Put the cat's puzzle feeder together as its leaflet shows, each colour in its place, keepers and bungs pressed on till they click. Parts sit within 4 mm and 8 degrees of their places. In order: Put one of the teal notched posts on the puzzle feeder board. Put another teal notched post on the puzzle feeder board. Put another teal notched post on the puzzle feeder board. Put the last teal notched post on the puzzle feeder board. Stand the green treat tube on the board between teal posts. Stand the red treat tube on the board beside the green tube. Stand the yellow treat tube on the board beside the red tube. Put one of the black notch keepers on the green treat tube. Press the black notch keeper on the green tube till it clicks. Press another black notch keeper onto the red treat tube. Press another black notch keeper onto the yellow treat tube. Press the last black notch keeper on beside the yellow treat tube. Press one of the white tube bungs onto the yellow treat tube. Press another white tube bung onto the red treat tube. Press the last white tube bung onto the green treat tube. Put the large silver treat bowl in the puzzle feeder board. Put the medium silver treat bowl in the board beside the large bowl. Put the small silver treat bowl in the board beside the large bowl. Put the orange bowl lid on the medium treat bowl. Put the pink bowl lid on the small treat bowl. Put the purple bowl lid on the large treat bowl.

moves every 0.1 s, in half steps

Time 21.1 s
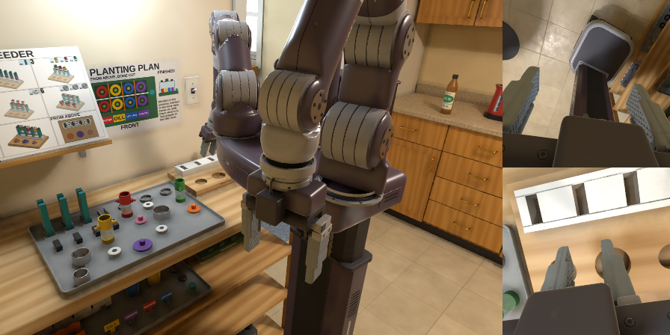C525 R457633567471593522574507567031e480513537 L513581348500600500420500560094e542472386

R428492409482498491500
R428496409485498487500
R430498410486498485500
R431498411488498481500
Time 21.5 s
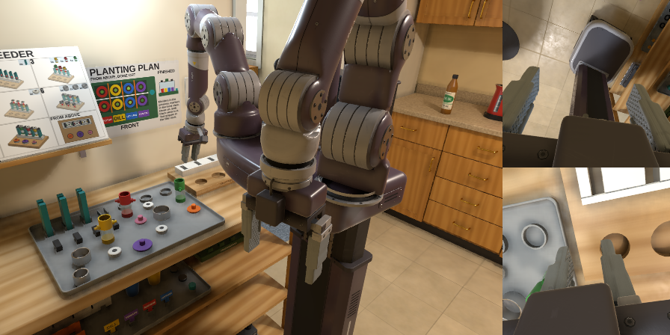C525 R443632549481597512574506567031e464509529 L513581348500600500420500560094e542472386

R432500409489498479500
R433500410493496477500
R432500413497496477500
R433500415505496479500
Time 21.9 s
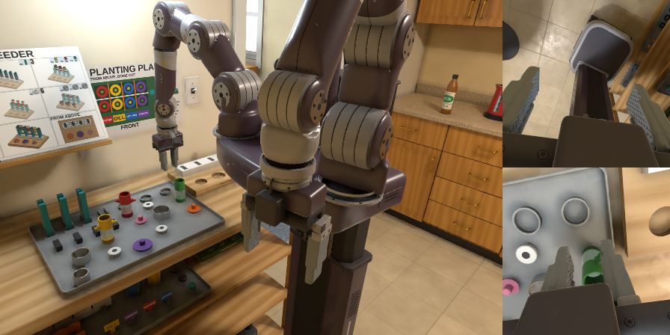C525 R428632531498600509573495568031e445507516 L513581348500600500420500560094e542472386

R432500418513496487500
R431496420519496497500
R429496421521496505500e485518398 Le500498500
R425496421520496513500
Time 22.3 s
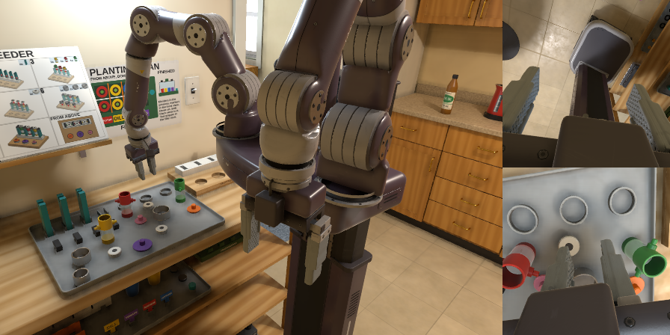C525 R415632516500598521571485569031e436510495 L513581348500600500420500560094e542472386

R423496422517498516500
R423496422513498518500
R423498422511498517500
R422496420509500518500
